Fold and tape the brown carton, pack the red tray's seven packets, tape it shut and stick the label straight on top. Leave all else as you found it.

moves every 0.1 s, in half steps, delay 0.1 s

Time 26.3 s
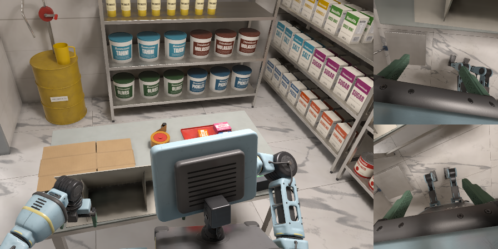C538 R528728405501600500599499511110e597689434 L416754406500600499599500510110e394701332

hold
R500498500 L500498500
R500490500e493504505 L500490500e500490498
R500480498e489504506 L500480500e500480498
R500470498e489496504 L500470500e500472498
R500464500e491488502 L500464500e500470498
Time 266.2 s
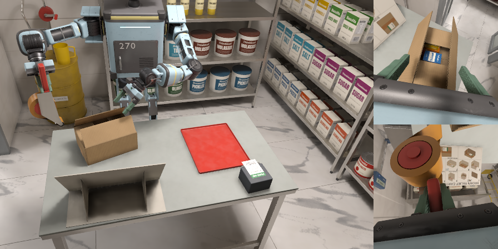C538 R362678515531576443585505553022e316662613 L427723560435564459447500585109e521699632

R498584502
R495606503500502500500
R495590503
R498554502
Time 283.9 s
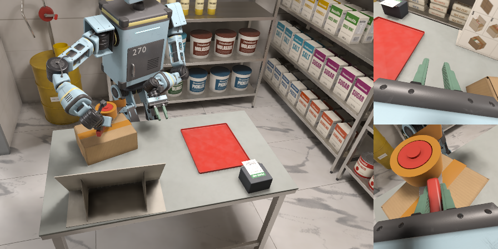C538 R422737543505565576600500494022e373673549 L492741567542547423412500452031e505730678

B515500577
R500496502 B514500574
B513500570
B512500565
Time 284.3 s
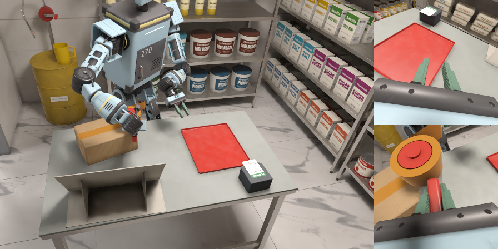C538 R458737538487565575599500517022e408673533 L520741578559547434426500433031e507730689

B511500558
B510499550
B508499543
B507500535
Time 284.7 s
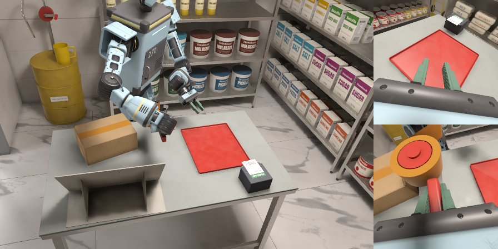C538 R484737541475565572594500533022e434673527 L539741590569547445438500422031e508730696

B505500526
B503500518
B501500509
hold
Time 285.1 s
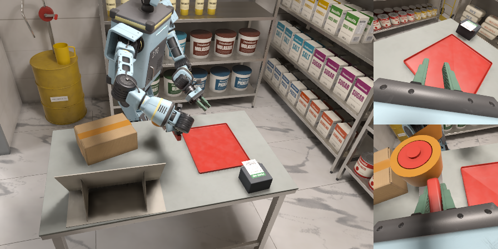C538 R495737543470565570592500540022e444673526 L546741597573547450444500417031e507730700

hold
hold
hold
R490530500502502502500
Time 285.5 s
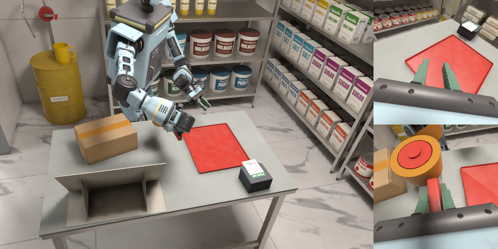C538 R495737543470565570592500540022e443673526 L546741597573547450444500417031e507730699

R480564500504504503500
R482586501
R494590499
R500594500
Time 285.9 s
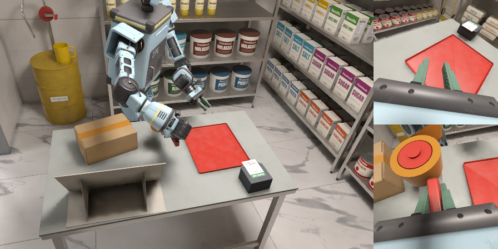C538 R492751543471564571592500538022e446679528 L546741596573547450444500417031e507730699

R502592502
R500582502
R500570500
R500550500
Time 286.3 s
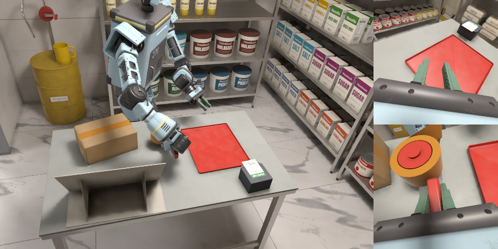C538 R492771543470564571592500538022e454690533 L546741597573547451444500417031e507730699

R500534502
R500516500
R500504502500500500528
hold
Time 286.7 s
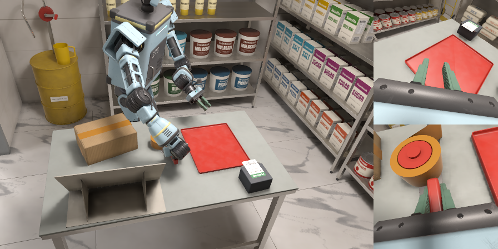C538 R492777543471564571592500538022e457693535 L546741597573547450444500417031e507730699

hold
hold
hold
hold
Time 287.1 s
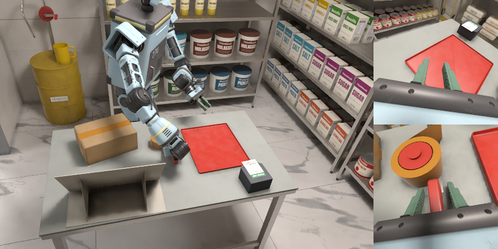C538 R492777543470564571592500538050e457693535 L546741597573547450444500417031e507730699

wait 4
R498500502
hold
hold
hold
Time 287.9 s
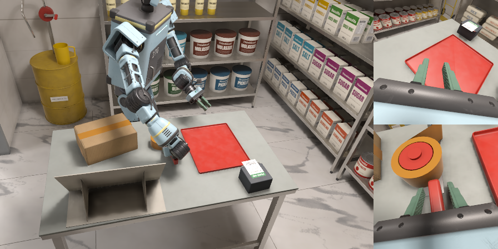C538 R492777544470564571592500538050e456693535 L546741597573547450444500417031e507730699

R503454494 L523502553511500494500
R504410489 L543504606523498486500
R507388487 L553504630525498484500e540504601
R503388493 L551504628525498484500e540496603
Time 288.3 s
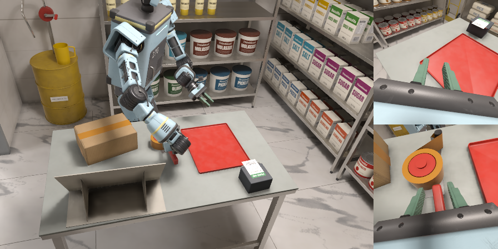C538 R493762542471564571592500538050e450684530 L553742614577547457445515418031e513731713

R501382494500500500500 L553504628528498483500e533492604
R498386498 L551504628528496483500e526488602
R498428500 L551502628525496484500e523480604
R500474500 L551502628525498484503e519474605
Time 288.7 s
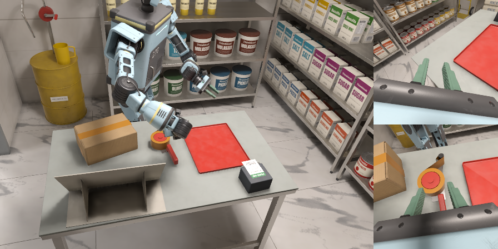C538 R493740541471565570592500538050e442674526 L564742642583544467450537422031e519728736

L553504628527498485500e513468604
L552502626528496483500e508462599
L552500626526496482500e502456598
L550502625525496484500e496454595
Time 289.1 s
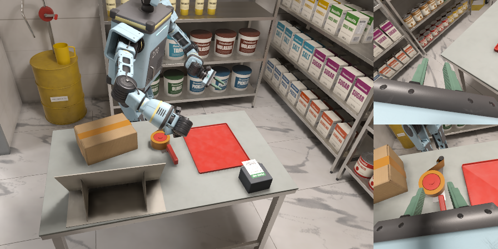C538 R493740541471564571592500538050e442674526 L576743669589539477457558431034e521720759

L550502625527496487500e492450588
L550502625529496489500e488448583
L549502627528496491500e486446577
L549504627528494491500e485446568
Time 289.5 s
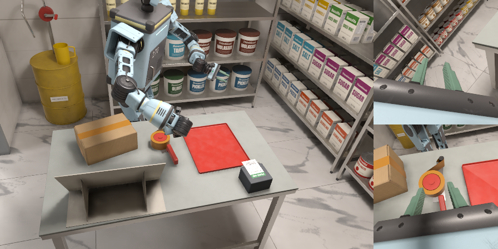C538 R493740541471564571592500538050e443674526 L586744697593535487464575444034e519709777

L550500625528494491500e485446560
L548500625530494493500e484448552
L547502627530492493500e483452546
L549500627528492493500
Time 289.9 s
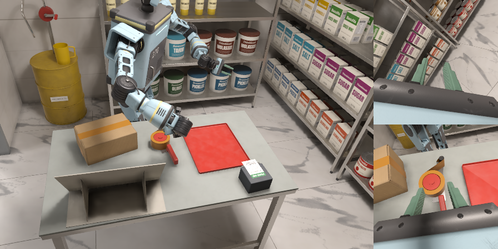C538 R493740541471564571592500538050e442674526 L597744724595530499472587460034e515698789

L547502627530494493500
L547502627530494493503
L548502625530494493500
L548500625530494493500
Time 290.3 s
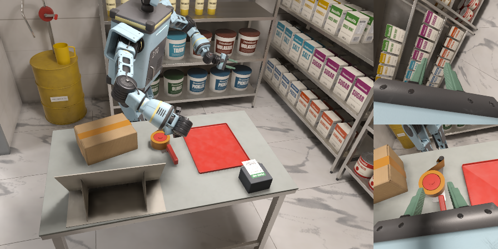C538 R493740541471564571592500538050e442674526 L608745751597524509478595480037e512691795

L545500627530492493500
L541500618526492493500e501490504
L525500572515496497500
hold
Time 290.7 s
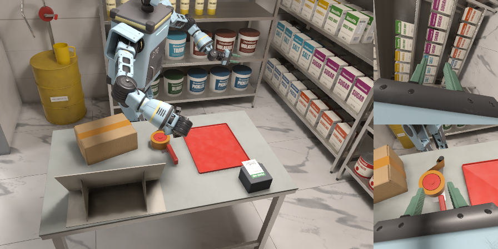C538 R493740541471564571592500538050e442674526 L617746774597518517483598496037e511689796

L500498500502500500500
hold
hold
B500500496
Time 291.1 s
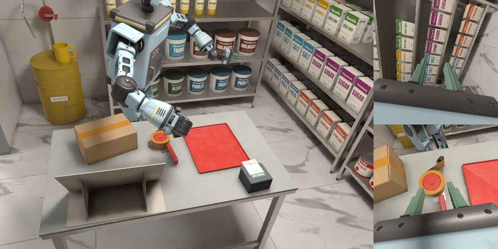C538 R493740541471564571592500538050e442674526 L617745774597518517483598497037e511689796

B500501489
B500501481
B501502474
B501502467
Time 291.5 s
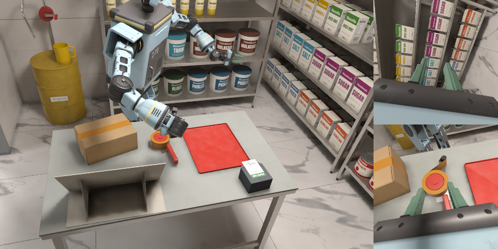C538 R486740539474564572594500533050e435674527 L622745766598518512483598498037e518689793

B501503460
B501503454
B501503448
B501503442
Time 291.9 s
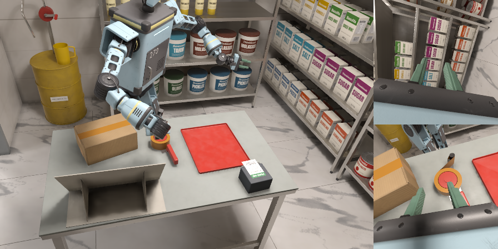C538 R469740536485564575598500520050e417674531 L635745742598518499482598501037e535689783

B501504436
B502505431
B502505427
B502505424
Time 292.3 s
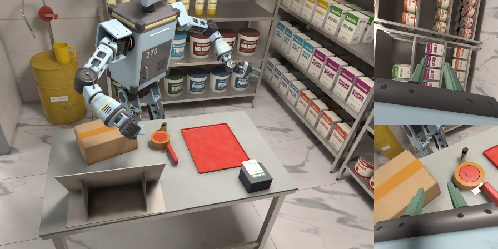C538 R443740537500564577600500500050e390674542 L647745704596518479483598504037e558689765

B502505421
B502505419
B502505418
B502505417
